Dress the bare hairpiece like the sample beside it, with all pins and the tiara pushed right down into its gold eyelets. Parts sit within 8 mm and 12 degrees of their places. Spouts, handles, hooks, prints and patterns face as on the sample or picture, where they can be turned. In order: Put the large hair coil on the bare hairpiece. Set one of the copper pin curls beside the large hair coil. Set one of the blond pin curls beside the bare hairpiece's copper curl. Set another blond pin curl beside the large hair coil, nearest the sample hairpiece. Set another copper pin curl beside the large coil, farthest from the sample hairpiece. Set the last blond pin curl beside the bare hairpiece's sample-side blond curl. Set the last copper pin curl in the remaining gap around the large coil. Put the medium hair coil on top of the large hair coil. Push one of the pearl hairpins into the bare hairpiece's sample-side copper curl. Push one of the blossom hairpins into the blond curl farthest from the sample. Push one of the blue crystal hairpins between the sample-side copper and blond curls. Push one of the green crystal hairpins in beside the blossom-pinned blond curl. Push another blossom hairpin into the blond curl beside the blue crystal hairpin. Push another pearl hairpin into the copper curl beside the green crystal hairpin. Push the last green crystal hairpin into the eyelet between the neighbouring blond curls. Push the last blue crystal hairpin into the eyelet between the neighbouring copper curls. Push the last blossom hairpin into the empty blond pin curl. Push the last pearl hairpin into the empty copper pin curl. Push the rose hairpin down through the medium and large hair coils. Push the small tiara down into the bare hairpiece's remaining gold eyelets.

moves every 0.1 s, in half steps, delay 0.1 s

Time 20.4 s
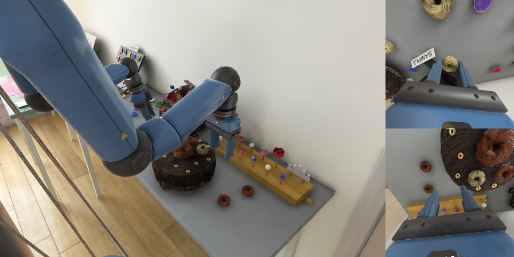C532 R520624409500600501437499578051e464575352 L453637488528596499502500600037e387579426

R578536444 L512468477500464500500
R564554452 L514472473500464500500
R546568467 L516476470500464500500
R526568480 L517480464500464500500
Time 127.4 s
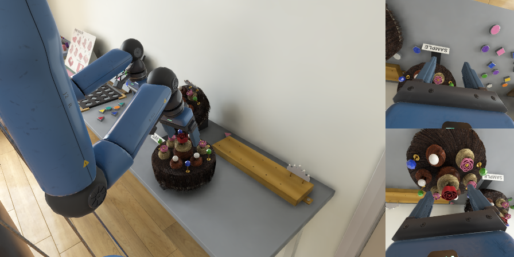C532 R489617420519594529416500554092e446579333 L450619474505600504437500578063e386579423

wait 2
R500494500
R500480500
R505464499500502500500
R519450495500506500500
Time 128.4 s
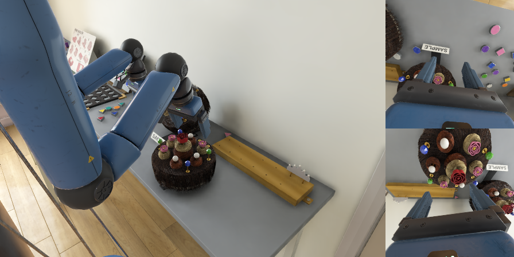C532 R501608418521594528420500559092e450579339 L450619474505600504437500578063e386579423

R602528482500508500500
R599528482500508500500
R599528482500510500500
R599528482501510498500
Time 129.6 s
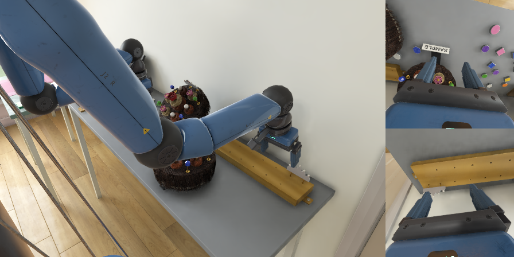C532 R564627407525594523432500573092e481569353 L450619474505600504437500578063e386579423

R567544489501508498500
R536548494500506500500
R510546499500504500500
R499538502
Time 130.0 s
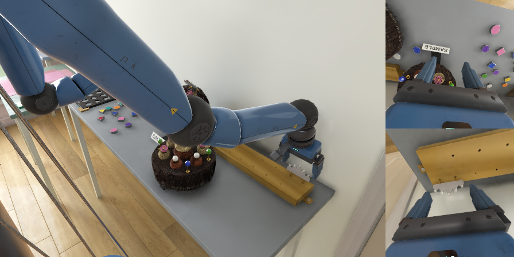C532 R579638404526594522436499577092e496560357 L450619474505600504437500578063e386579423

R497524501
R499510502
hold
hold
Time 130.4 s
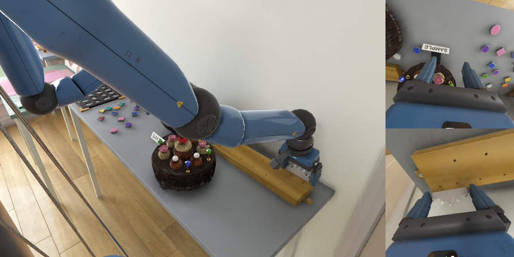C532 R579642404526594522437499577092e497558358 L450619474505600504437500578063e386579423

hold
R500498500500500500478
hold
hold
hold
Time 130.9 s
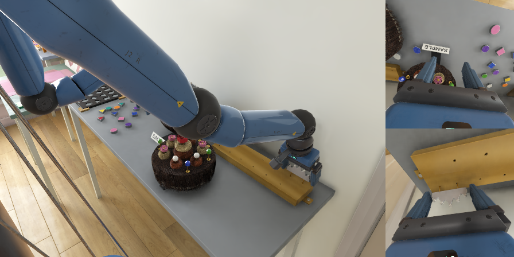C532 R579642405526594522437499578082e497558358 L450619474505600504437500578063e386579423

hold
hold
R498492499
R498478499
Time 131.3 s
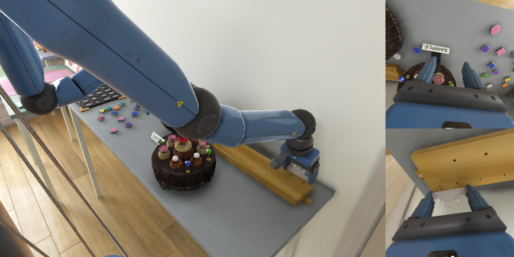C532 R579642405526594522437499578076e497559358 L450619474505600504437500578063e386579423

R497460501
R493442503
R472442511
R442454523
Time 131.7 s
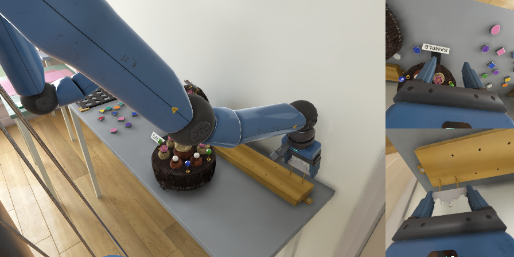C532 R578632405527594522437499578076e491563356 L450619474505600504437500578063e386579423

R418468532
R407476538
R405480539
R406482537
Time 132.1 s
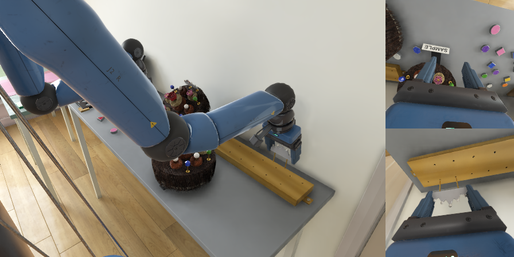C532 R563626411527594522437500578076e480569355 L450619474505600504437500578063e386579423

R407484538
R407484538
R407482538
R407482538500500500500
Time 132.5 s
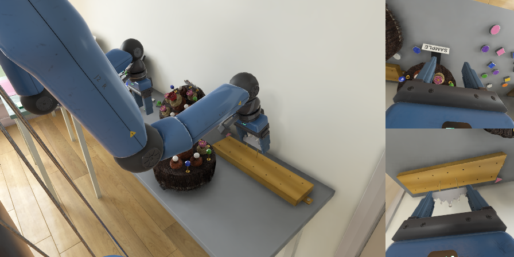C532 R540621421527594522437500578076e465575352 L450619474505600504437500578063e386579423

R407482538
R406482537
R410482537
R418484535
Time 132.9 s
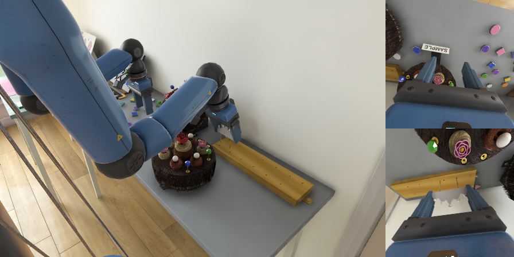C532 R519617429527594522437500578076e458576351 L450619474505600504437500578063e386579423

R435494527
R461510514
R483514506
R496508502
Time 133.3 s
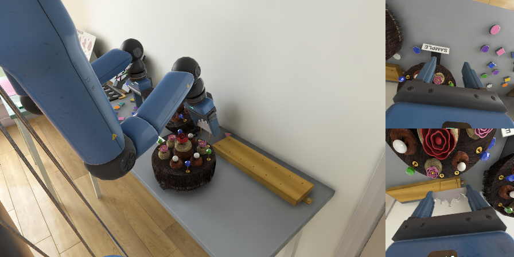C532 R508617434527594522437500578076e455577351 L450619474505600504437500578063e386579423

hold
hold
hold
R500512500
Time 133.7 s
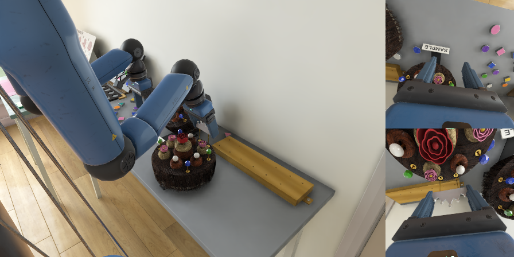C532 R507618434527594522437500578076e455577351 L450619474505600504437500578063e386579423

R499526502
R498536499
R500536500
R499544497
